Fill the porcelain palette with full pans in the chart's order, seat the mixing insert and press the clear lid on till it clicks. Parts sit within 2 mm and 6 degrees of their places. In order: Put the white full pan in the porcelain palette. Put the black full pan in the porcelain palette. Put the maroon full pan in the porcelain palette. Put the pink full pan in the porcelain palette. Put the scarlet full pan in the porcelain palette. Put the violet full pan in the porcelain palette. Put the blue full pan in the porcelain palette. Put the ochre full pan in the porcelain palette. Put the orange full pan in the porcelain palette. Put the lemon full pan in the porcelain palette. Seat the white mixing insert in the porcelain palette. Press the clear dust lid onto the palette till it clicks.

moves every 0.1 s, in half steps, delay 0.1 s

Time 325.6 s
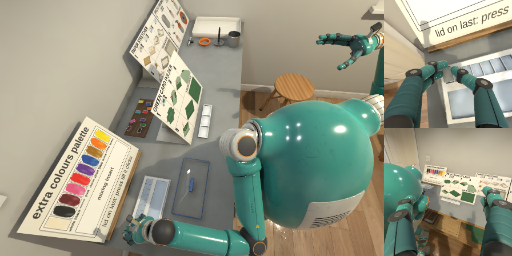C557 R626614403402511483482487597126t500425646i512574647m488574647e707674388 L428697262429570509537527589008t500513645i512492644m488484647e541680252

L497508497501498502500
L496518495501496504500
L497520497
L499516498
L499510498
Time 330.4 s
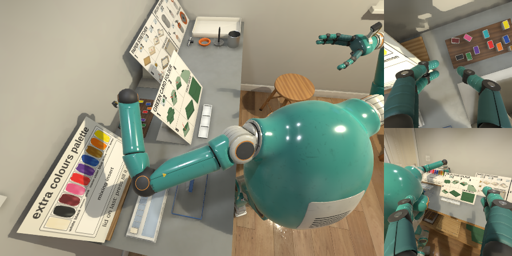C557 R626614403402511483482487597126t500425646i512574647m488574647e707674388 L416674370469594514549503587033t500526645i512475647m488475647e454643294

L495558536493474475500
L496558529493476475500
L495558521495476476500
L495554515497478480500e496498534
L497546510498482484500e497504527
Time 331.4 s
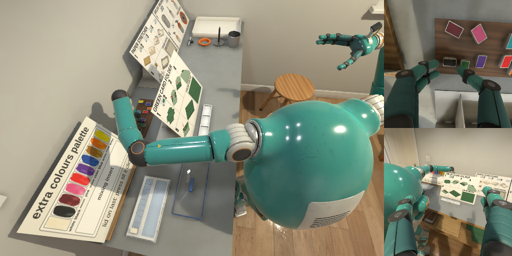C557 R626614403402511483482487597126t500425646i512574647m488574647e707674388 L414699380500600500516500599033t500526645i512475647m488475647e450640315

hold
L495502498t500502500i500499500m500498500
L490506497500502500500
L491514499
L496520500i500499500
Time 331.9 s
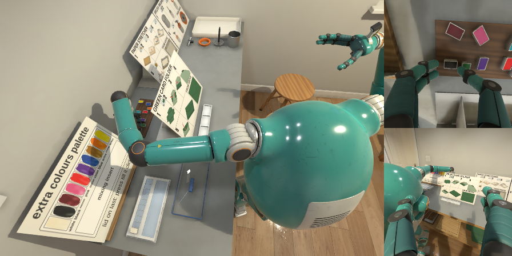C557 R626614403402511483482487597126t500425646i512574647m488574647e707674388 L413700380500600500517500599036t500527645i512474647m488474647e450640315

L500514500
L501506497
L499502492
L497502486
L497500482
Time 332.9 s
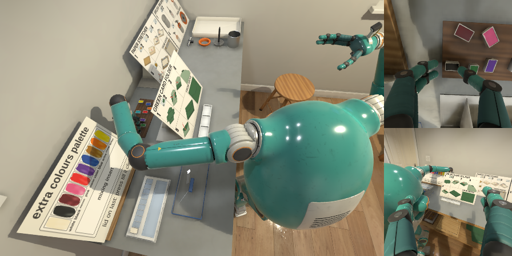C557 R626614403402511483482487597126t500425646i512574647m488574647e707674388 L412700377500600500517500598037t500528645i512474647m488473647e450641312

L500498506
hold
hold
hold
L501506502t500498500i500502500m500502500
L502510506t500495499i500504499m500505499
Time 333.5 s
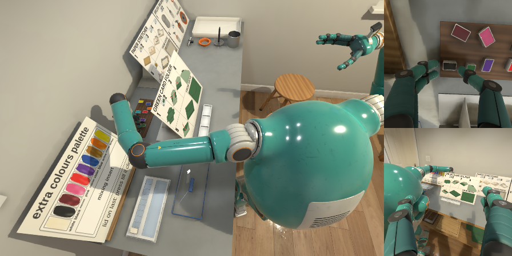C557 R626614403402511483482487597126t500425646i512574647m488574647e707674388 L413700378500600500517500598037t500528645i512474647m488473647e450640313

L501516504t500499500i500501500m500502500
L501518502
L502516499m500499500
L500510500m500499500
hold
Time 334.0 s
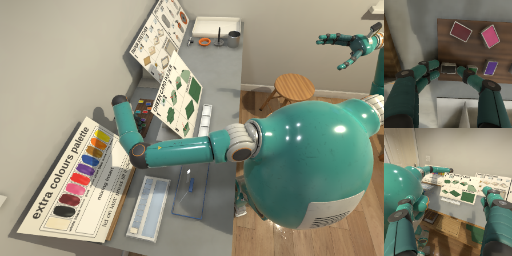C557 R626614403402511483482487597126t500425646i512574647m488574647e707674388 L413704378500600499517500599033t500526645i512475646m488476647e450642314

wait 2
Lt500496500i500505500m500505500
hold
Lt500496500i500505500m500505500
Lt500499500i500504500m500504500
Lt500497499i500502499m500502499
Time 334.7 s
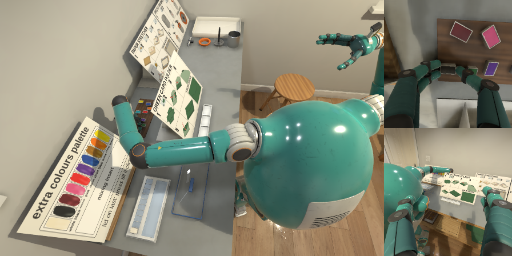C557 R626614403402511483482487597126t500425646i512574647m488574647e707674388 L413704378500600500517500599027t500524645i512479647m488479647e450643314

Lt500494498i500504498m500504498
Lt500491497i500505498m500505498
hold
Li500505499m500506499
hold
hold
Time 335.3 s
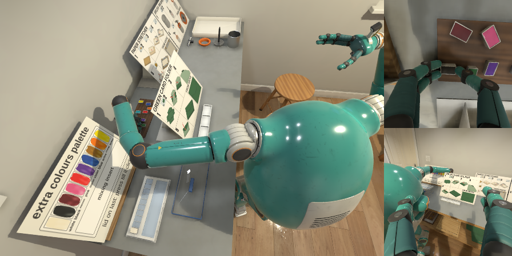C557 R626614403402511483482487597126t500425646i512574647m488574647e707674388 L413704378500600500517500598026t500522645i512480646m488480646e450643314

L502494499i500506498m500506498
L504484500
L512470498500504500500
L521458492501510502500
L533446479501518502500
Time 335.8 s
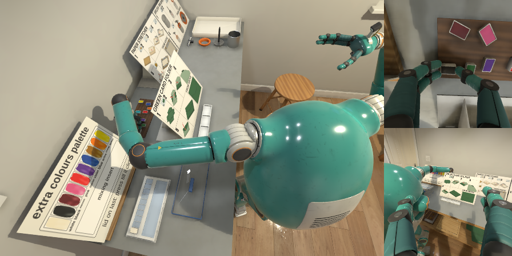C557 R626614403402511483482487597126t500425646i512574647m488574647e707674388 L414701378500600500518500598025t500522645i512480646m488480646e450641313

L544440464501526502500
L545448449501532502500
L537458434501536502500
L526470424501536502500
Re498500501 L519480416501536504500e529510420
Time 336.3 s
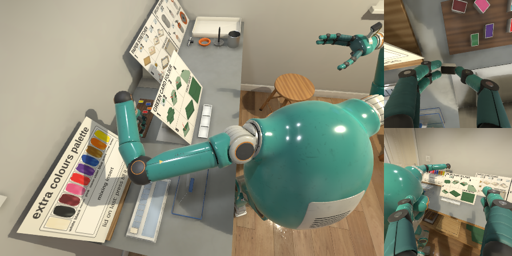C557 R626614403402511483482487597126t500425646i512574647m488574647e707674388 L424687368497600501542500591025t500522645i512480646m488480646e453640297

L513490410501538504500e537500413
L507498407503538501500e542492413
L503506402503536501500e548502418
L500510399503536503500e557514418
L498512398503536503500
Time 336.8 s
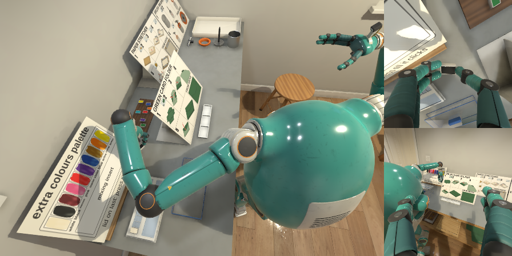C557 R626615403402511483482487597126t500425646i512574647m488574647e707675387 L427685343495600505571500571025t500522645i512480646m488480646e463642274

L496514399503538501500
L497516396503538501500
L497518396503538501500
L498518394500538500500
L499518396498538501500
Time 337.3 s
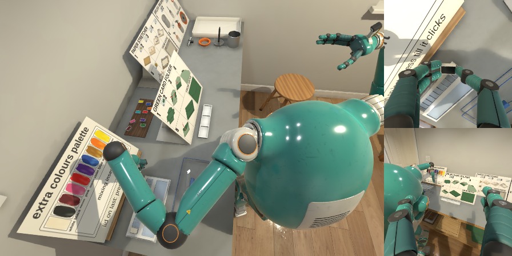C557 R626614403402511483482487597126t500425646i512574647m488574647e707675388 L426689315495599510591500542025t500522645i512480646m488480646e480647256

L501516395498538501500
L505514395497536499500
L508514396495536498500e544500475
L508514398491536499500e536506482
L507514407492534501500e534498483
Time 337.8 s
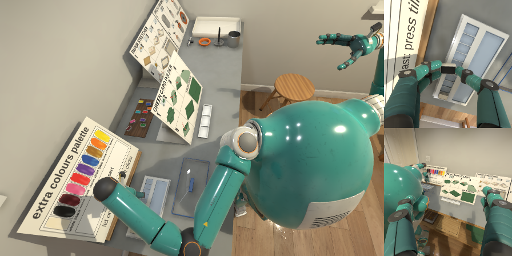C557 R626614403402511483482487597126t500425646i512574647m488574647e707675388 L427694286499600509600500509025t500522645i512480646m488480646e494647247

L508514420492530501500
L509514439492522501500
L505516457492514501500
L503514475496508500500
L503512490498504501500
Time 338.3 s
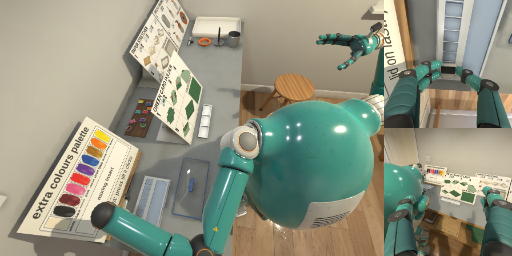C557 R626614403402511483482487597126t500425646i512574647m488574647e707675388 L429698267499600501599501486025t500522645i512480646m488480646e501646244

L501508497
hold
hold
L497506503500502500500
L496512506500504500500
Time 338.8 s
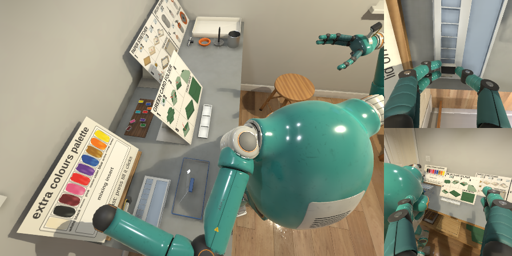C557 R626614403402511483482487597126t500425646i512574647m488574647e707675388 L429699265499600500599501484025t500522645i512480646m488480646e502647243

L498512505
L499512503
L500510500
L500508500
L500506500
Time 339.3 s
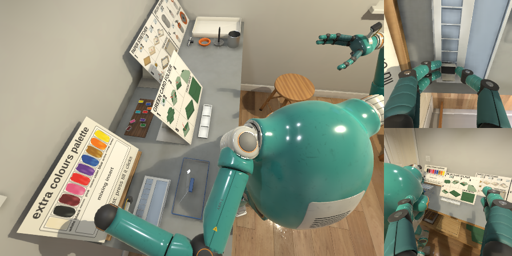C557 R626614403402511483482487597126t500425646i512574647m488574647e707675388 L428703266499600500598501482025t500522645i512480646m488480646e501648244

L500506500
hold
L500502500
hold
hold
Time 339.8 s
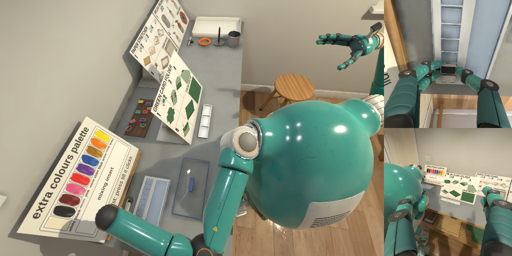C557 R626614403402511483482487597126t500425646i512574647m488574647e707675388 L428704266499600500598501482025t500522645i512480646m488480646e501649244

Lt500494498i500504499m500505498
Lt500498500i500501500m500502500
Lt500501500i500499500m500499500
Lt500502500i500498500m500498500
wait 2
L500498500t500502500i500497500m500497500
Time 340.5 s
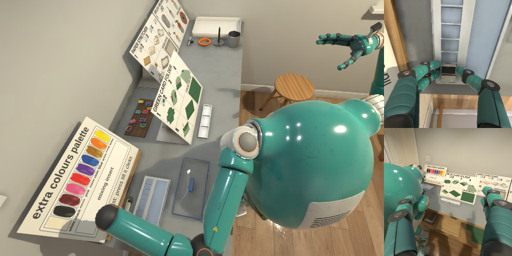C557 R626614403402511483482487597126t500425646i512574647m488574647e707675388 L428704266499600500598501482029t500525645i512478646m488478646e501649244

L501490504500498500500
L502482512503496501500i500497500m500497500
L504474528506490500500i500498500m500498500
L506468543508484499500t500501500i500498500m500498500
L505464562513480499500
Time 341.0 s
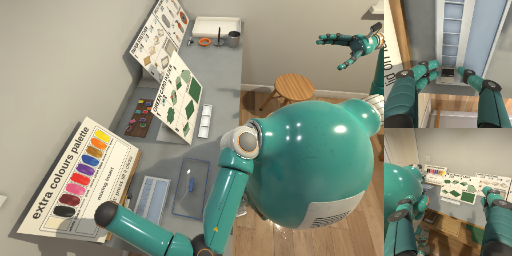C557 R626614403402511483482487597126t500425646i512574647m488574647e707675388 L429699270499600503599502488034t500526645i512475646m488475646e501648244

L506464577515478501500
L506462588515478501500
L504462595515478501500
L502464600516484502500
L500466601516490502500
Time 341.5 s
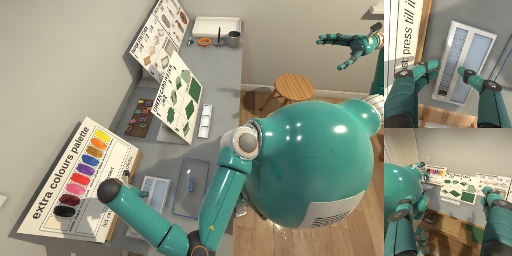C557 R626614403402511483482487597126t500425646i512574647m488574647e707675388 L431689293496599516600503508036t500527645i512474646m488474646e497649246

L496466602514496503500
L496468602512502504500
L494468601510510503500e442500539
L492468602508516503500e438498545
L490470602508520503500
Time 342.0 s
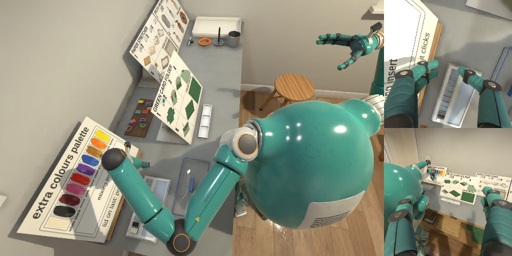C557 R626615403402511483482487597126t500425646i512574647m488574647e707675388 L430680321494596527600505506036t500527645i512474646m488474646e485649253

L487472601508522503500
L484474603507522502500
L482478603507522502500
L477484603508516503500
L472494601508508503500
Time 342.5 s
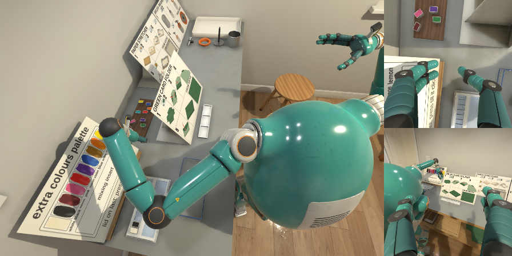C557 R626614403402511483482487597126t500425646i512574647m488574647e707675388 L426672350497594534599507487036t500527645i512474646m488474646e467645269

L465506599510496503500
L460516592512484504500
L460524575514472503500
L462530557512466504500e485498523
L465534543510464503500
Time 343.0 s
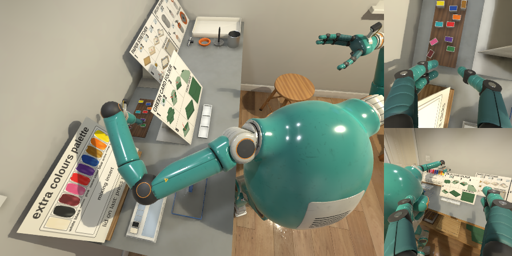C557 R626614403402511483482487597126t500425646i512574647m488574647e707675388 L416675374491590542599510500036t500527645i512474646m488474646e457643285

L467534532510462503500
L469534527510462505500
L472534521508462505500
L473532519508462503500
L474534516508464503500
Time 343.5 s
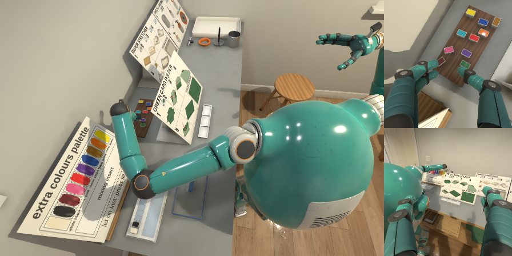C557 R626614403402511483482487597126t500425646i512574647m488574647e707675388 L407684382473586543593512535036t500527645i512474646m488474646e456643290

L473534514506464504500
L475534512504464505500
L478534509504466505500
L481532507504470505500e494498517
L483526506504476505500
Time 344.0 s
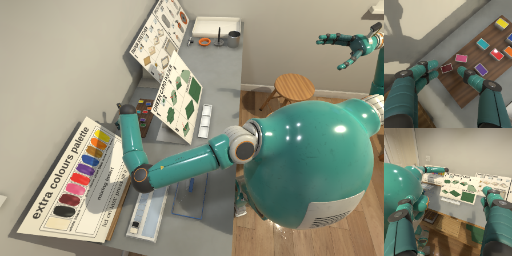C557 R626614403402511483482487597126t500425646i512574647m488574647e707675388 L400693385458583536577512563036t500527645i512474646m488474646e454645294

L488524502503482503500
L493516503503488501500
L496514501500494500500
L497508499
L499504498500498500500
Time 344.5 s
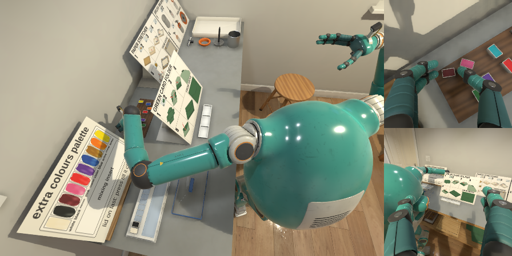C557 R626614403402511483482487597126t500425646i512574647m488574647e707675388 L398698386452582531568512572036t500527645i512474646m488474646e453645298

L500500500
hold
hold
L501508502
L503516501
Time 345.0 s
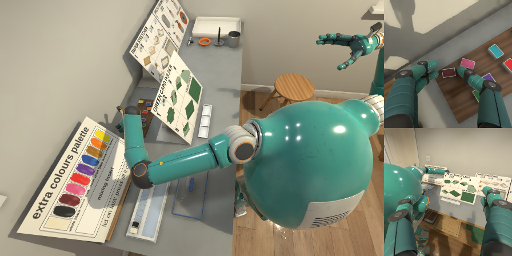C557 R626614403402511483482487597126t500425646i512574647m488574647e707675388 L398699386452582531568512573036t500527645i512474646m488474646e453645298

L503520501
L500520500
L500516500
L500510500
hold
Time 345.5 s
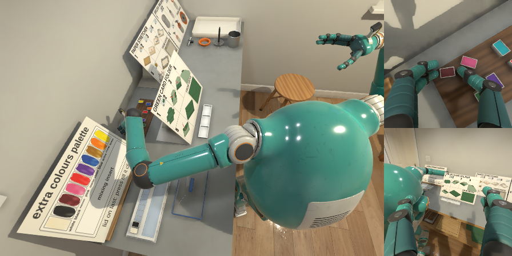C557 R626614403402511483482487597126t500425646i512574647m488574647e707675388 L398703386452582531568512573036t500527645i512474646m488474646e453648298

hold
Lt500497500i500504500m500504500
Lt500496500m500505500
Li500505500
Lt500496500i500504500m500505500
Lt500496500i500504500m500504500
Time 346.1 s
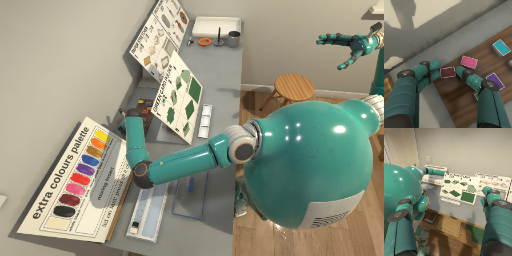C557 R626614403402511483482487597126t500425646i512574647m488574647e707675388 L398703386452582531568512573029t500524645i512478646m488478646e453648298

Lt500496500i500504500
Lt500498499i500501499m500502499
Lt500496498i500502499m500505498
Lt500493498i500504499m500507498
hold
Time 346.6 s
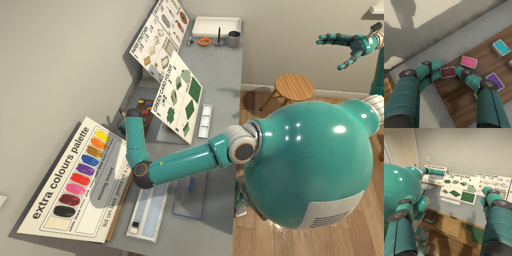C557 R626614403402511483482487597126t500425646i512574647m488574647e707675388 L398703386452582531568512573024t500521645i512482646m488479646e453648298

Lt500493498i500504499m500507498
Lt500493498i500503499m500509498
hold
Lm500510497
L502494499500502500500
L502488499500506500500
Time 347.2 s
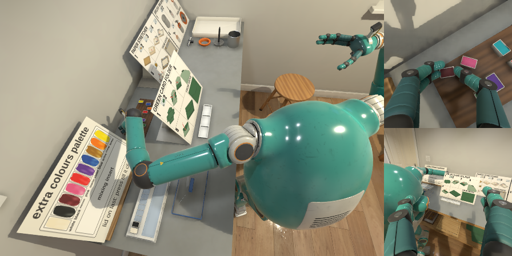C557 R626614403402511483482487597126t500425646i512574647m488574647e707675388 L398703386452582531568512573020t500520645i512486644m488479647e453648298

L506482500500510500500
L511480500500516500500
L515478499497524499500
L516476498497532499500
L520476497499536498500e507490478
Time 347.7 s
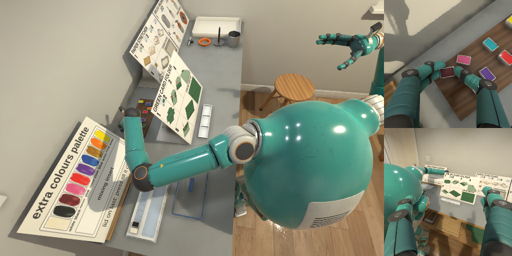C557 R626614403402511483482487597126t500425646i512574647m488574647e707675388 L400699386456582536576513564020t500520645i512486644m488479647e454646295

L522478496499536498500e507490478
L523478493497538499500
L524482491497540499500
L526476490497538499500
L527480486497538499500
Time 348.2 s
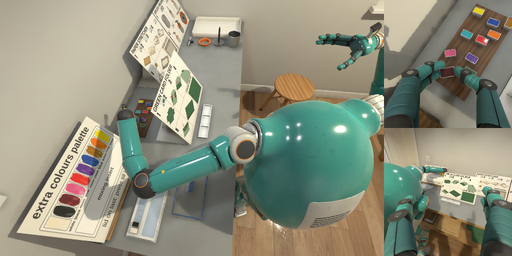C557 R626615403402511483482487597126t500425646i512574647m488574647e707675388 L406693385471583547593513533020t500520645i512487644m488479647e456644289

L530478482497540499500
L532478477497540499500
L538476471498538501500
L544476459498536501500
L554476439500528500500
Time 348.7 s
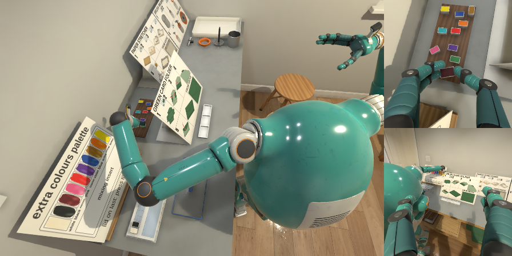C557 R626614403402511483482487597126t500425646i512574647m488574647e707675388 L416687380489585552599514498020t500520645i512487644m488479647e459646284

L559476420500516500500
L557482408503498501500
L553490403503482501500
L544500397503474501500
L537506396504476500500e598514420
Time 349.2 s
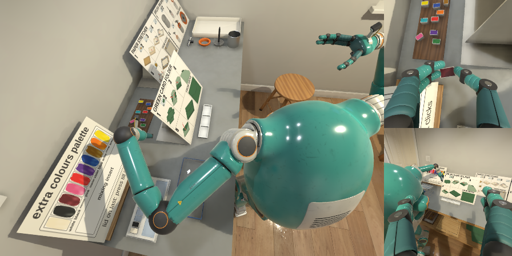C557 R626614403402511483482487597126t500425646i512574647m488574647e707675388 L430682358492584554598515491020t500520645i512487644m488479647e473651264

L528510393504482499500
L519512394502490499500
L511516393503498501500
L505518391503506501500
L501520390502512499500
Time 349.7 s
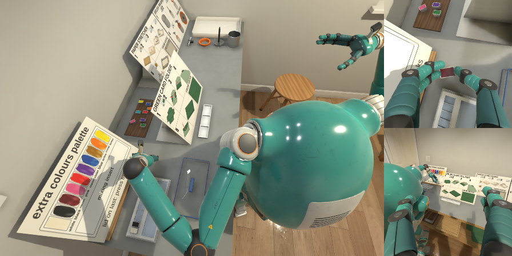C557 R626614403402511483482487597126t500425646i512574647m488574647e707675388 L437685329483582555599516505020t500520645i512487644m488479647e499655246

L495520391500518500500
L491520392500522500500
L486522392500524500500
L485524392500526500500
L483526395500528500500
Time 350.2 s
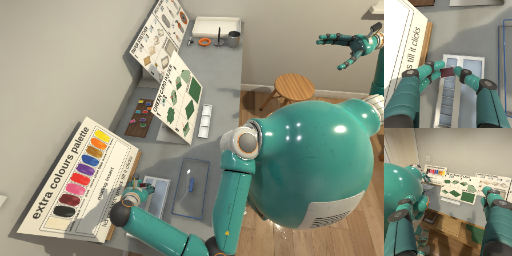C557 R626614403402511483482487597126t500425646i512574647m488574647e707675388 L435690299493581558598516489020t500520645i512487644m488479647e510656243

L483526404498526501500
L482524419498522501500
L485522439498518501500
L490520457498514501500
L494518474498508501500
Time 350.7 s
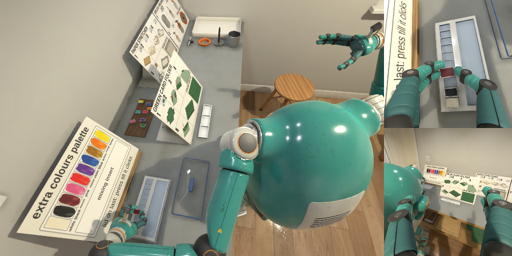C557 R626614403402511483482487597126t500425646i512574647m488574647e707675388 L431697275505581558593517469020t500520645i512487644m488479647e503654244

L496514489498504501500
L497506497
hold
hold
L502508499
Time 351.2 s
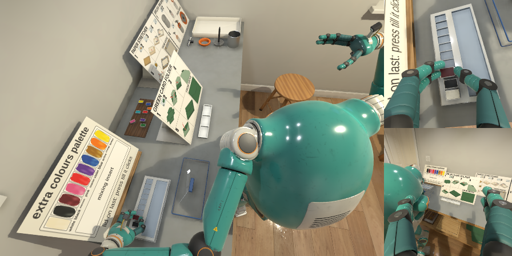C557 R626614403402511483482487597126t500425646i512574647m488574647e707675388 L430700272507582557592517464020t500520645i512487644m488479647e501654245

L502514499499500498500
L502514499
L499510498
L499508498
L500506500
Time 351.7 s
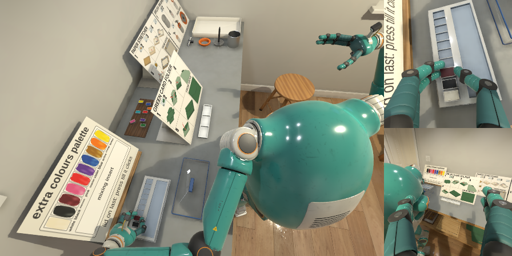C557 R626614403402511483482487597126t500425646i512574647m488574647e707675388 L431703271508582557592516464020t500520645i512487644m488479647e501655246

Lm500511496
hold
hold
Lt500497499m500506499
Lt500499500m500500501
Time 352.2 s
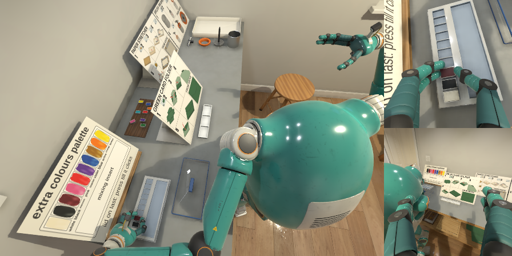C557 R626614403402511483482487597126t500425646i512574647m488574647e707675388 L431703271508582557592516464020t500520645i512487644m488479646e501656246

Lt500502500i500498500m500498500
Lt500503500i500497500m500497500
Lt500503500i500496500
hold
Lt500503500
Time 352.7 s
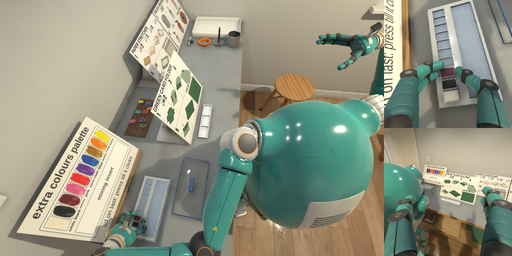C557 R626614403402511483482487597126t500425646i512574647m488574647e707675388 L431703271508582557592516464025t500522645i512484644m488476647e501656246

hold
L501496502t500504500i500499500m500499500
L500486506
L500474517502498499500t500502501i500496501
L502466533502496499500i500495502
L502462555502492499500i500494502
